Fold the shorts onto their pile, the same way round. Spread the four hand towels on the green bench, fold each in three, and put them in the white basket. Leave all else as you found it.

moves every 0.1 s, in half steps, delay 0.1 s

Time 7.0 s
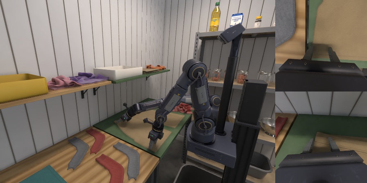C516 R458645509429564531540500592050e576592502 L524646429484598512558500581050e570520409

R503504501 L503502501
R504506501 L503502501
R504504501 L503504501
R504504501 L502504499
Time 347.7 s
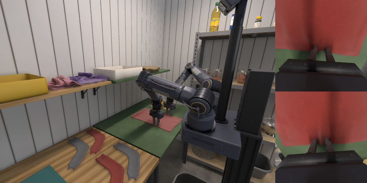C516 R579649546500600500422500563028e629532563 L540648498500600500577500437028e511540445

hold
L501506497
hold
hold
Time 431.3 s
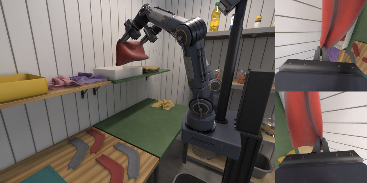C516 R505482516433558548453418533008e607486513 L474481472433557547547582467005e552482385

hold
hold
hold
hold
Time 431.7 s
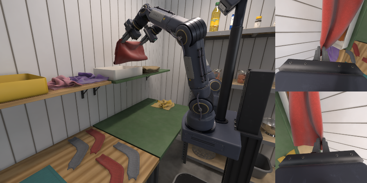C516 R505482516433558548453418533008e607486513 L474481472433557547547582467005e552482385

hold
hold
hold
hold
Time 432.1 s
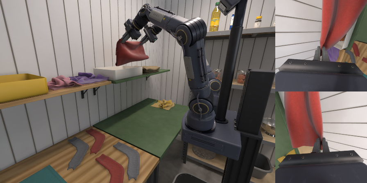C516 R505482516433558548453418533008e607486513 L474481472433557547547582467005e552482385

hold
hold
hold
hold
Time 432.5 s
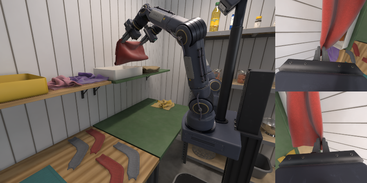C516 R505482516433557548453418533008e607486513 L474481472433557547547582467005e552482385

hold
hold
hold
hold
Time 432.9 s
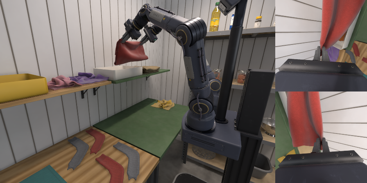C516 R505482516433558548453418533008e607486513 L474481472433557547547582467005e552482385

hold
hold
hold
R522502490497500499500 L522502490499500498500
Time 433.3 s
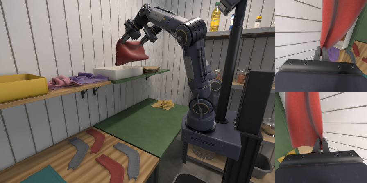C516 R505482516433558548453418533008e607486513 L474481472433557547547582467005e552482385

R542506480496500495500 L542506480496500493500
R568516469492500490500 L568516469492500490500
R583532466489500487500 L583532464489500487500
R585550471489500485500 L584550467489500485500
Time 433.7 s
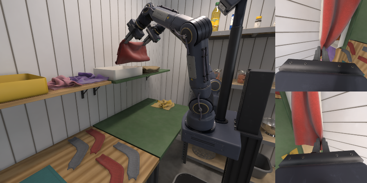C516 R512483512436561546450421535008e613485514 L481483468435561546550579465005e557480382

R578564476488500483500 L578566476488500483500
R564578485489500485500 L564580485490500484500
R554588490489500487500e554498516 L554588490491500486500
R549592494492500488500 L548592492491502486500
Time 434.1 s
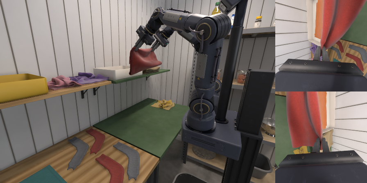C516 R529499507443572540442430542008e630482517 L497499463443571540558570459005e571480375

R544590494492500488500 L545590495492500488500
R544594494492500488500 L545594495492500488500
R543592496492500488500 L545590495492500490500
R544594498492500488500 L543594496492500488500
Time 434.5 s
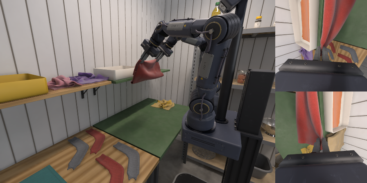C516 R536516506448577537437437545008e637482518 L505516462448577536563563455005e574480374

R542592499492500488500 L542592499492500488500
R540594499492500490500 L540594499492502490500
R538594500492500490500 L540592499492502490500
R537592498492500490500 L537592498492500490500
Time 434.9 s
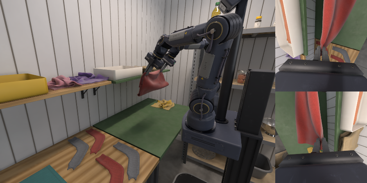C516 R546538506455583532432445548008e645481515 L514538462455583532568555451005e574480374

R535592499492500490500 L535594499492500490500
R535596499492500490500 L534596499492500490500
R533594497492500490500 L533594497494500489500
R532598495492500488500 L534598495494500489500
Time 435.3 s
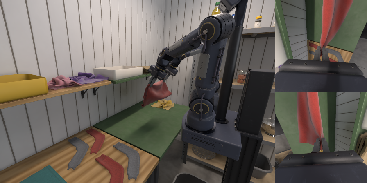C516 R552555506460587528429451551007e645481516 L520555462460587528571548449005e569480376

R532596494492500488500e465514533 L532598494492500490500
R529596492492500490500 L529596492492500490500
R528596490493500492500 L527596491492500490500
R526594489495500491500 L526594489495500491500e418520545
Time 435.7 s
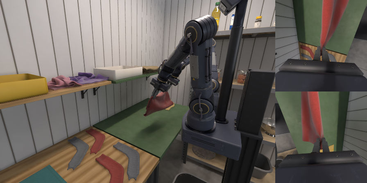C516 R559579505468592523425461554007e635485523 L527579461468592523575540447005e553481384

R526594489495500491500 L528594489495500491500e414526552
R526596489492500490500 L526596489492500490500e417532562
R524596490492500490500 L523596492492500488500e419540572
R512596498492500490500 L511596496492500490500e417550574
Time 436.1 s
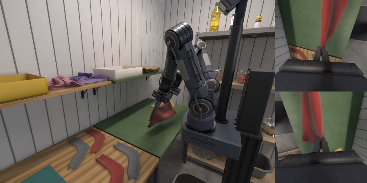C516 R563596503473594519423467555007e624489529 L532596459473594519577533445005e539486393

R494590506493500492500 L496590506496500493500
R468578524 L470578523497500497500
R448562539500500500500 L445562538
R434546550 L432546548501500502500
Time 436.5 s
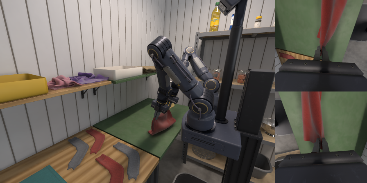C516 R561615505479597515422474556007e608501536 L530615461479596515578526444005e523497408

R429534551503500503500 L428534550
R439522544 L438522542
R456514532e486528515 L456514532503500501500
R476504517 L477504518
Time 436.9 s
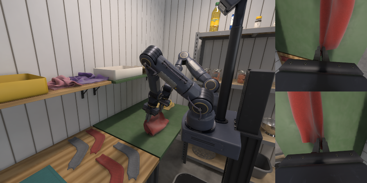C516 R548624515478596516422473556007e600509540 L516624471478596515578527444005e516506414

hold
hold
hold
hold
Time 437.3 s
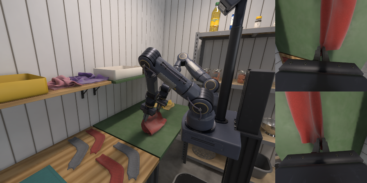C516 R544624517477596516422472556007e600511541 L513624473477596516578528444005e515508415

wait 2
R499498498
hold
L499500498
hold
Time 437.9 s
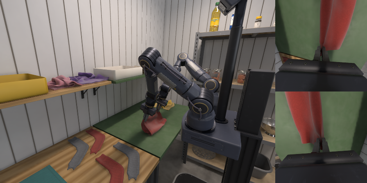C516 R544624517477596516422472556007e600511541 L513624473477596516578528444005e515508415

hold
R502500499 L504500499
R504508499501500502500 L505508496501500502500
R507518496503498503500 L507516496501500504500
R514530491504498505500 L512528492504498505500
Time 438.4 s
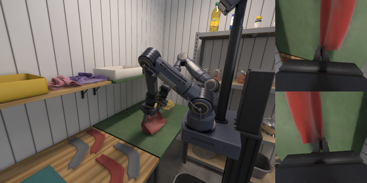C516 R544625517477596516422472556007e599512541 L513625473477596517578528444005e515508415

R519536487504500507500 L519536487504498507500
R524538483504500507500 L523538482504500507500
R525536481504500507500 L525536481504500507500
R529534480504500505500 L529534480
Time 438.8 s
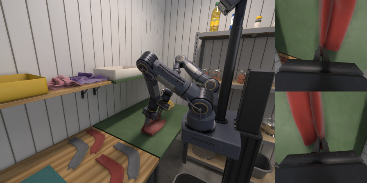C516 R548633514472594519423466554007e594518542 L517633470472594519577534446005e510515419

R531532479503500503500 L531532479503500503500
R532530476 L532530476
R534528476501500502500 L534528476501500502500
R538524475500500500500 L538524475
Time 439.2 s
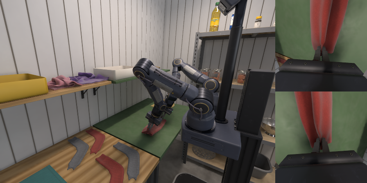C516 R553639510470593521424464554007e591524543 L522639466471593521576536446005e507522420

R538522475499500498500 L538520475497500499500
R532516476497500497500 L532516476497500497500
R524510483497500497500 L523512482
R514504491 L513506489499500498500
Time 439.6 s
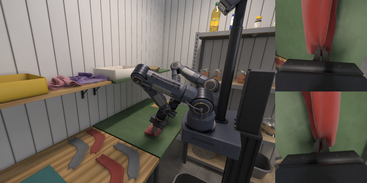C516 R560644505471594520424465554008e588530544 L529643462471594520576535446005e504529422

R507504496
R504502499
hold
R502500499
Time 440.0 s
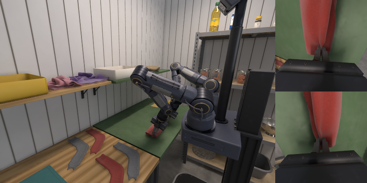C516 R562644504471594520423465554008e587531545 L530644460472594520577535446005e504530422

R500492500502500499500 L502492499500500500500
R499482503503500501500 L498482501501500504500
R496468506504500505500 L494470502504500507500
R492458507507500508500 L491458505505500509500
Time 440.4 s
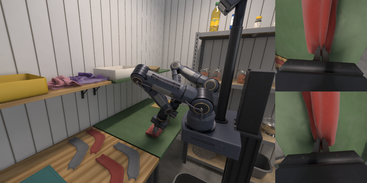C516 R561642505470593521424464554007e588530544 L530642461470593521576536446005e504529422

R490452508508500510500 L489454510508500510500
R486452509510500511500 L487452511508500512500
R485454511511500513500 L485454511509500514500
R483454512511500515500 L483454512512500517500
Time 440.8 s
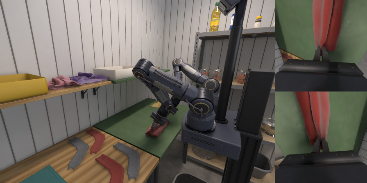C516 R559632507464589526427455551007e590522542 L527633462463590525573545448005e507521419

R482454515513500519500 L482454515513500519500
R478458516513500521500 L478458516513500519500
R471470520516500522500 L470470523516500522500
R464486525516500522500 L464486525517500524500
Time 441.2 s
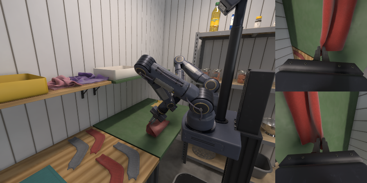C516 R554623510452581534434441547007e592517541 L523624466452581533566558453005e509516418

R461498528516500522500 L462498525516500522500
R467506526515500520500 L466506524515500520500
R480518515 L480518515
R497528503 L497528503
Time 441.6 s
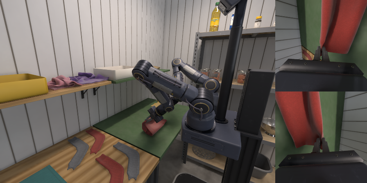C516 R547624515442570542443428540007e589523541 L515624471442570541557572460005e506523420

R517526488497500497500 L515528489497500497500
R533522478494502494500 L530522477494500494500
R538522475492500488500 L537520473492500488500
R538528475490500484500 L540526474489500485500
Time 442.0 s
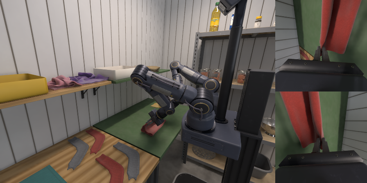C516 R551630512445574539440432542007e585529542 L520630468445574539560568457005e504530423

R534530476488500483500 L534530476488500483500
R532534476485500482500 L532534476487500481500
R530538477485500480500 L531538479487500479500
R527538480485500480500 L528540482485500480500
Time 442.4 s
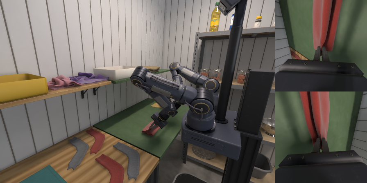C516 R557636508453582533433443547007e585531542 L526636464453582533567557453005e504532423

R521534487487500481500 L522534484485500482500
R514524491491500486500 L516524490491500486500
R508512493 L509512495496500493500
R505504496
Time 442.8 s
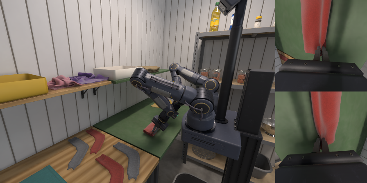C516 R561642505463589527427455551007e585533543 L529643461463589526573545449005e503534423

L502500499499500498500
hold
hold
R500490500497500499500 L500488500
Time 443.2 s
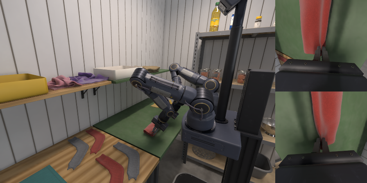C516 R561643505463589526427455551007e585534543 L529643461464589526573545448005e503533423

R499480503497500497500 L498478501497500499500
R497466503496500495500 L496464501497502497500
R497458503496500495500 L493456504496502495500
R495452504496500495500 L493452504496500493500
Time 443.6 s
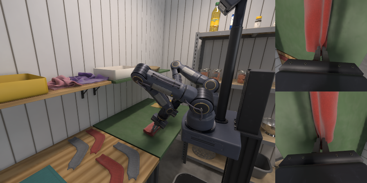C516 R560638506466591524426458552006e587528543 L529638462465590525573543447005e505527422

R496450506496500493500 L495450504495500491500
R497452503492500490500 L496450501493500492500
R496450501492500488500 L498450501492500490500
R497452503491500486500e544446487 L497452503489500487500
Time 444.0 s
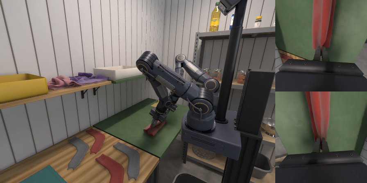C516 R559628507471593521424464554006e595514540 L527628462470593521576536446005e512512417

R493456504489500485500e544458492 L494456506489500485500
R481468513489502485500 L482468515490500484500
R469482521489500487500 L471484520491500486500
R464498525492500490500 L464498525492500488500
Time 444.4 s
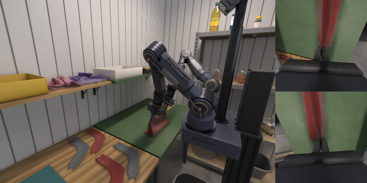C516 R556620509481597514421476557006e603505538 L524620465480597514579525444005e520501412

R465508527495500491500 L465506527492500490500
R467514526496500493500 L466514524496500493500
R467518526496500495500 L468518524496500495500
R468520524496500495500 L468522524496500495500
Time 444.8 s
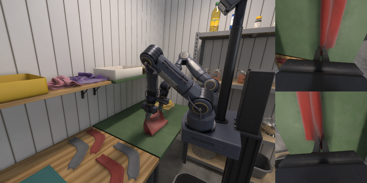C516 R548622514486599509420483557006e602509541 L517622470486599510580517443005e517505413

R468522524496500495500 L466522524496500495500
R468522524496500495500 L465522522496500495500e472544510
R468524524496500495500 L467524522496500495500
R467526522496500493500 L470526523496500493500
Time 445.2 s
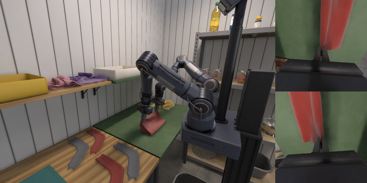C516 R541627520490599507419488558006e599516544 L509627475490599507581512442005e512512415

R472528522496500493500 L472528522496500493500
R473530520496500493500 L473530520495500491500
R475532519495500491500 L474532517493500492500
R474534517495500491500 L474534517493500492500
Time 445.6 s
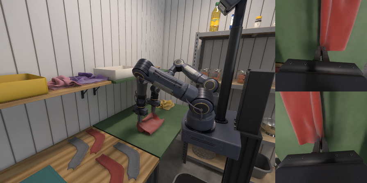C516 R535633524496600503419495558006e594525547 L503633480496600503581505442005e507521418

R477534518493500492500 L477536518493500492500
R476534517493500492500 L477536518495500491500
R476532517495500491500 L476530517495500491500
R477526514496500493500 L477524514496500493500
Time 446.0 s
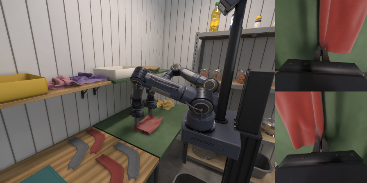C516 R528642528503600498419504558006e588537548 L497641484503600498581496442005e503534424

R485518511496500495500 L485518511496500495500
R494508506 L494508506497500497500
R498502501499500498500
hold
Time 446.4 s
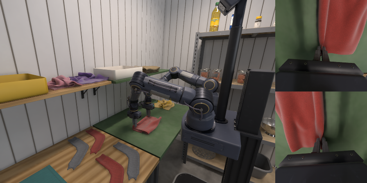C516 R526644530506600496419507558006e586541547 L495644486506600496581493442005e502538426

R502500499
R502500499500500500505e501510504 L501500497500500500510
R502498499501500502500 L501498497501500502506
R502498499501500504526 L502496499501500504526
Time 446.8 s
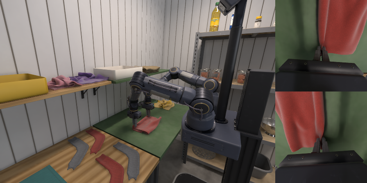C516 R526644530506600496419508558006e586542547 L495644486506600496581493442005e502538426

R503490501506500506500 L500488500504498507500
R503480501510500511528 L500480500508498510525
R505464496511500515500 L505468496511500513500
R512454492512500517504 L512458492512500517532
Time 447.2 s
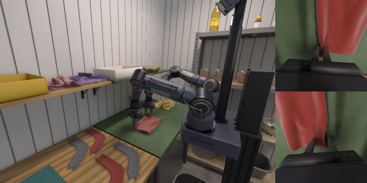C516 R526640530499600501418498558043e589536547 L495640486499600501582502442026e504532424

R523454486509500514500 L522458484509500514500
R532460483504500507503 L532464476504500507505e512458479
R538466481 L539470472
R541470478501500502503 L542474469
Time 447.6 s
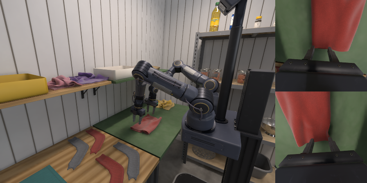C516 R531633527492600506419490558049e592527547 L499633482492600505581510443046e506524421

R545478476 L544482466500500500500
R547486476e522480501 L544488466500500500503
R548494473497500497500 L545496466499500498500
R549500475496500495503 L545504466497500497500
